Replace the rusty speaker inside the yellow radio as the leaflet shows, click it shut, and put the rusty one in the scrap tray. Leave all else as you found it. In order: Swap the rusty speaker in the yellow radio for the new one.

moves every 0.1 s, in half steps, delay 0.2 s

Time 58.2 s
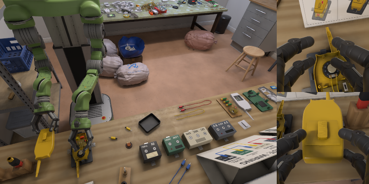C547 R389685347521552417403500475046t518469647i518531646m482538647r482462647e338670463 L441685327509559420401500489025t518520647i518480646m482480647r482521647e434658454

R600500509497496500500 L606498534497478500500e520504520
R596504509497494500500 L605500535499476498500
R590514508499494498500 L605498535499476498500
R577528508499496498500 L605500535499478498500
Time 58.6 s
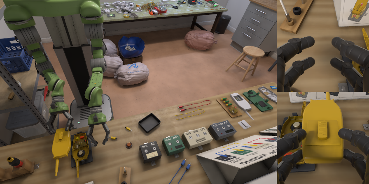C547 R409685348523551417404499473046t518469647i518531646m482538647r482462647e346670456 L465685334521558422404500474024t518520647i518480646m482480647r482520647e438659459

R549536506499496498500 L601508533499478498500
R522536504 L593518529499480498500
R504524502500498500500 L565528522499486498500
L535532514499492498500
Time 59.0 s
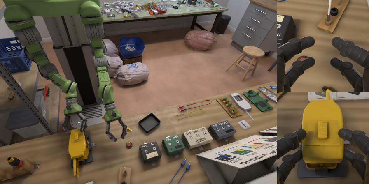C547 R424691350526550417405500470046t518469647i518531646m482538647r482462647e351672453 L487686341534558426409500459024t518520647i518480646m482480647r482520647e443660460

L513522508
hold
hold
hold
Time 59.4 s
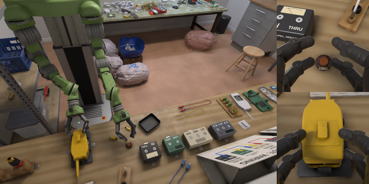C547 R424693350526550418405500470046t518469647i518531646m482538647r482462647e351672453 L494692343538557427411500454024t518520647i518480646m482480647r482520647e443661461

hold
hold
L496498501
hold
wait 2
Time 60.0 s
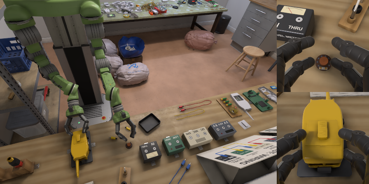C547 R424693350526550418405500470046t518469647i518531646m482538647r482462647e351672453 L494692343538557427411500454024t518520647i518480646m482480647r482520647e443661461

R497506502 L500510493
R496514501 L504524485
R497516500 L506534481
R500512500 L504536482
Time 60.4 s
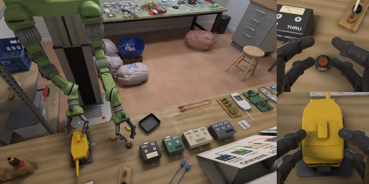C547 R423695350526550418405500470046t518469647i518531646m482538647r482462647e351673453 L494694341538557427411500454024t518520647i518480646m482480647r482520647e444662459

R498510501 L502532489
R497508502497500500500 L499524496
R498504504 L498518501
L497516502
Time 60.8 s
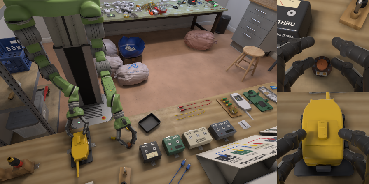C547 R423698349526550417405499470046t518469647i518531646m482538647r482462647e350673453 L495701338538557427411500454024t518520647i518480646m482480647r482520647e445663457

L498510501
R498500501
hold
hold
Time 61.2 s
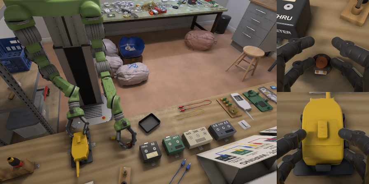C547 R423698349526549417405499470046t518469647i518531646m482538647r482462647e350674453 L495704338538557427411500454024t518520647i518480646m482480647r482520647e445664457

Rm500509500r500491500
Rm500523499r500477499
Rm500523498r500477498
Rm500517498r500484498
Rm500499500r500502500
Rm500492501r500509501
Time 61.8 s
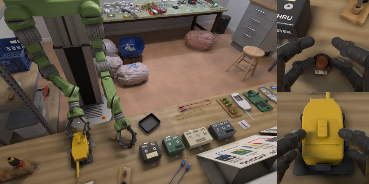C547 R423698349526550417405499470046t518469647i518531646m482557646r482442646e350674453 L495704338538557427411500454024t518520647i518480646m482480647r482520647e445664457

Rm500491501
Rm500494500r500505500
Rr500503500
hold
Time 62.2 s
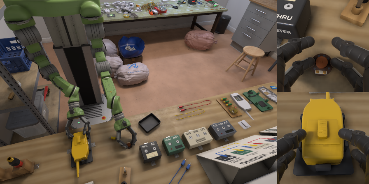C547 R423698349526550417405499470046t518469647i518531646m482552647r482449647e350674453 L495704338538557427411500454024t518520647i518480646m482480647r482520647e445664457

Rr500501500
hold
Lm500507500r500493500
hold
Lr500494500
Lm500507499r500494499
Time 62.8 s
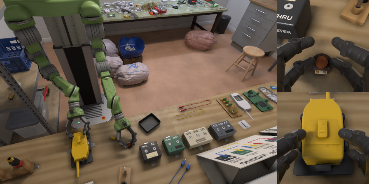C547 R423698349526550417405499470046t518469647i518531646m482550647r482451647e350674453 L495704338538557427411500454024t518520647i518480646m482483647r482517647e445664457

Lm500510498r500491498
Lm500513497r500488497
Lm500515496r500485496
Lm500517494r500483494
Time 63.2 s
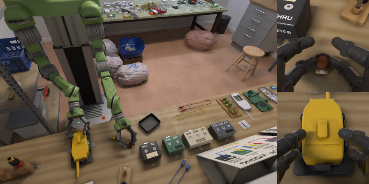C547 R423698349526549417405499470046t518469647i518531646m482550647r482451647e350674453 L495704338538557427411500454024t518520647i518480646m482484648r482516648e445664457

Lm500518492r500481492
hold
hold
R498484501t500498500i500502500m500494500r500505500
R498470501m500489500r500511500
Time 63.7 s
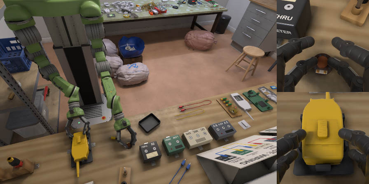C547 R423698349526550417405499470046t518469647i518531646m482550647r482451647e350674453 L495704338538557427411500454024t518520647i518480646m482485648r482515648e445664457

R500464500i500502500m500488500r500512500
R501466494503500500500m500488500r500512500
R506476478t500506498i500491498m500493499r500507499
R510486463506500501500t500500499i500501500m500499500r500501500
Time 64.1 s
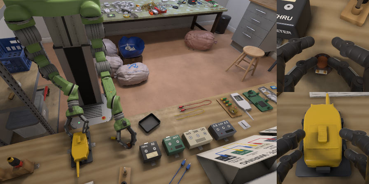C547 R423692349526550417405500470049t518467647i518532646m482539647r482461647e351672453 L495704338538557427411500454024t518520647i518480646m482485648r482515648e445664457

R514494455507500502500t500501500i500499500m500497500r500503500
R514494455507500502500t500497501i500505501m500499500r500501500 L500496503
R514498455507500502500 L500482503
R514500458506500501500 L500460503500498500500
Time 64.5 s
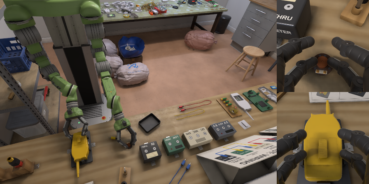C547 R426690341525553419405500470046t518469646i518530646m482534646r482466647e357668445 L495704338538557427411500454024t518520647i518480646m482485648r482515648e445664457

R508508470504500499500 L501430502
R503518483503500500500 L505416511
R501520494 L524426537500496500500
R500516500 L544450567503490500500
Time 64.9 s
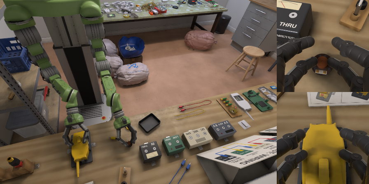C547 R429692333525557422405500470049t518467647i518533647m482533646r482467646e362666439 L496694339538557427412500453024t518520647i518480646m482485648r482515648e445661457

R498518504 L556474580504488502500
R498524504m500499501e500504500 L561490584502488503500e502514540
R497530502r500499501 L561502584502486503500e502518540
R497534502 L561504584504486502500
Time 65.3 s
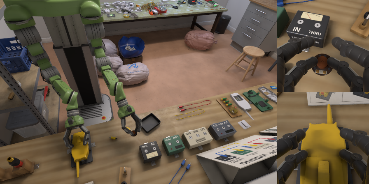C547 R429693332525556421405500470050t518467647i518533647m482534646r482467646e362666438 L505685353542559431415500448024t518520647i518480646m482485648r482515648e445660466

L560504582504488499500
L555504576503488500500
R498524501m500498501 L545504561503490500500
R498516501 L532502541503492500500
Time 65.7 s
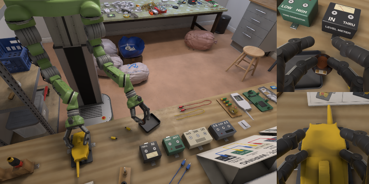C547 R429693333525555421405500470050t518467647i518533647m482534646r482468646e362667438 L518685371547560436420500441024t518520647i518480646m482485648r482515648e445662474

R497506500r500498501 L518500521
R496494501
R497474502r500498501
R492456503
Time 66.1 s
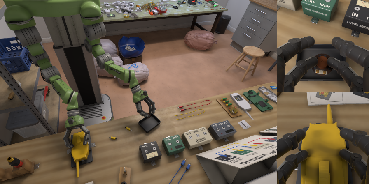C547 R429693333524557422405500470050t518467647i518533647m482533647r482468647e362666438 L524686379550561439422500437024t518520647i518480646m482485648r482515648e444662476

R465450513502500499500m500500499
R432458522503500500500r500501499
R410468529503500500500m500501500 L497498502
R399478531504500502500m500501500
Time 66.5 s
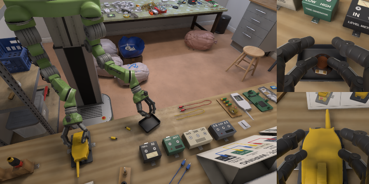C547 R424685334525558422405500470050t518467647i518533647m482532647r482466647e358665441 L524686379550561439422500437024t518520647i518480646m482485648r482515648e444662476

R398482533504500502500
R402484529504500502500
R423488524504502502500
R444490518
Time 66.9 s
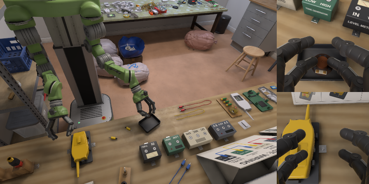C547 R404680340525560424405500469050t518467647i518533647m482533647r482467646e346666451 L524686379550561439422500437024t518520647i518480646m482485648r482515648e444662476

R470494510
hold
hold
hold
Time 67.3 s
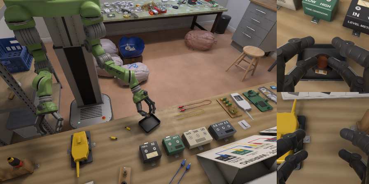C547 R394679343524561424405500470050t518467647i518533647m482533647r482467646e343666454 L524686379550561439422500437024t518520647i518480646m482485648r482515648e444662476

L507510492499500498500
L513524483495500496500
L515542479494500495500
R498500501 L514556482495500496500
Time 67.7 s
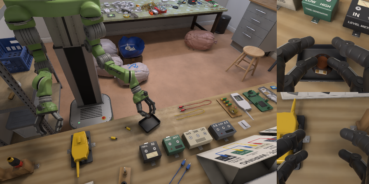C547 R394679343523561424405500470050t518467647i518533647m482533647r482467646e343666454 L525687377550561438422500437024t518520647i518480646m482485648r482515648e445663475

L509554489496500498500
L502546499
L498534504
L498522504
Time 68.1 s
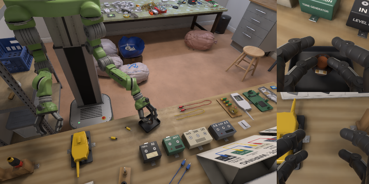C547 R394679343523561424405499470050t518467647i518533647m482533647r482467646e343666454 L527698374551558437422500437024t518520647i518480646m482485648r482515648e446667473

L498510501
hold
hold
hold
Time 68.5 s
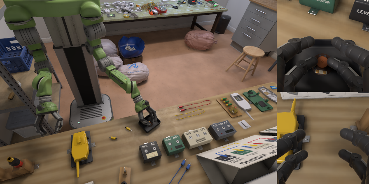C547 R394679343523561424405500470050t518467647i518533647m482533647r482467646e343666454 L527702374552557436422500437024t518520647i518480646m482485648r482515648e446668474

hold
Lm500501499r500499499
L498498501m500501500r500499500
L498496501t500501500i500499500m500499500r500501500
L501492502t500502500i500498500m500499500r500501500
L501476502t500503500i500497500m500498500r500502500
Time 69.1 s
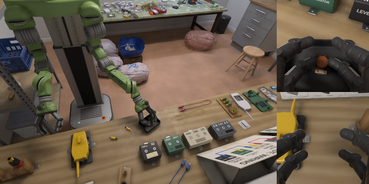C547 R394679343523561424405500470050t518467647i518533647m482533647r482467646e343666454 L527703374552558437422500437025t518520647i518480646m482483648r482516648e446668474

L498456501t500504500i500496500m500498500r500502500
L495440504t500508500i500491500m500489499r500511499
L491428509t500506500i500494500r500511499
L484420519t500502500i500497500r500508499
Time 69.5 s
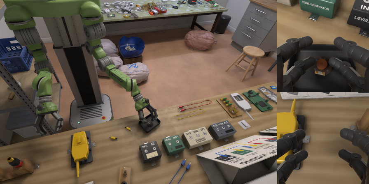C547 R394679343523561424405499470050t518467647i518533647m482533647r482467646e343666454 L527695374552557436422500437035t518526647i518475647m482479648r482520648e446666474

L480416527m500497499
L479428525
L484448519
L491474511
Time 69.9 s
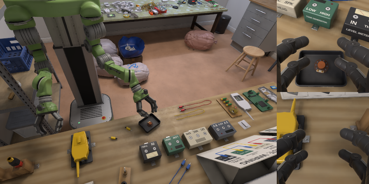C547 R394679343523561424405500470050t518467647i518533647m482533647r482467646e343666454 L524679379552557436422500437040t518528647i518472647m482472647r482528647e444661477

L498490504
hold
hold
hold
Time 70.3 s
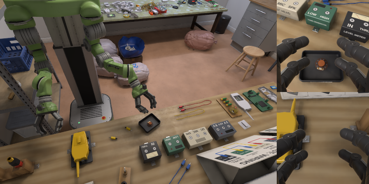C547 R394679343523561424405499470050t518467647i518533647m482533647r482467646e343666454 L523675380552557436422500437040t518528647i518472647m482472647r482528647e443660477

hold
hold
hold
hold
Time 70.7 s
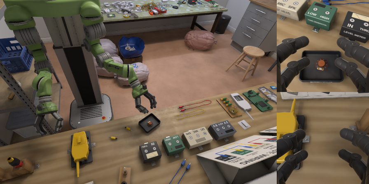C547 R394679343523561424405500470050t518467647i518533647m482533647r482467646e343666454 L523675380552557436422500437040t518528647i518472647m482472647r482528647e443660477

hold
hold
hold
hold
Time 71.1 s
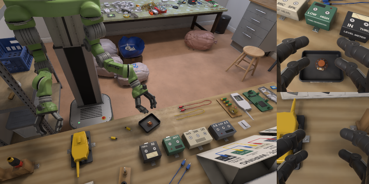C547 R394679343523561424405499470050t518467647i518533647m482533647r482467646e343666454 L523675380552557436422500437040t518528647i518472647m482472647r482528647e443660477

done
